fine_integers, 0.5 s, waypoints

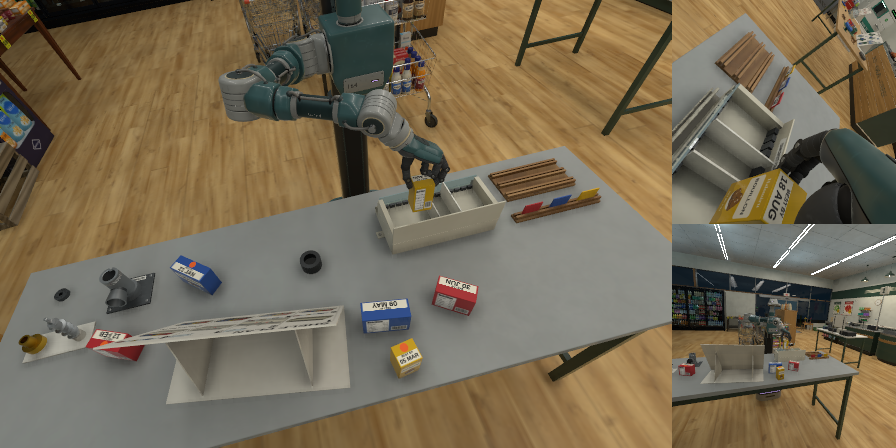R 564 37 1028, 19 -1 -98, 8 100 0, 44, tips 15 16 124, 24 76 125, 7 75 125, -10 42 56, -22 42 51. Base. Camera 1091 -235 1603, -63 5 -78, 22 97 -11
56429,3688,102839,1256,29439,-49,4433,1494,1617,12439,2376,7551,12538,662,7548,12512,-1041,4219,5579,-2203,4181,5071,0,0,0

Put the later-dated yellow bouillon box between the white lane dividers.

57540,11171,101921,243,29373,42,3017,1602,3555,12121,2283,6643,12406,563,6648,12312,-971,4174,5638,-2132,4101,5136,11,-57,-1
